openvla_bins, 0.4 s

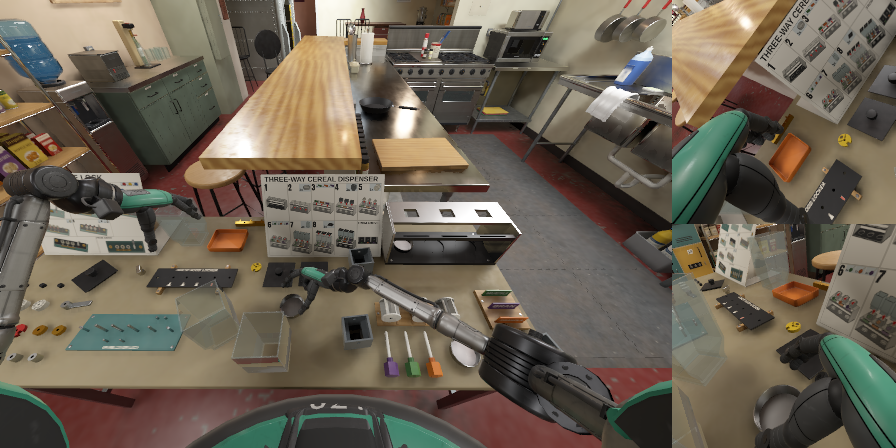R -123 213 658, -62 75 23, -57 -63 53, 81, tips 15 -1 125, 24 95 126, 7 95 125, -10 40 66, -21 39 59. L -387 14 540, -1 70 72, -43 64 -63, 96, tips 15 12 123, 21 -106 124, 4 -106 125, -13 -107 122, -28 -104 102. Base. Head 0 45. Camera 1484, 0 -70 -71

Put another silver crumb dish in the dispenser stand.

125 135 133 129 126 126 217 128 128 128 128 128 128 128 128 128 128 128 128 128 128 128 128 128 128 128 128 128 255 128 128 128 128 128 128 128 128 128 128 128 128 128 128 128 128 128 128 128 128
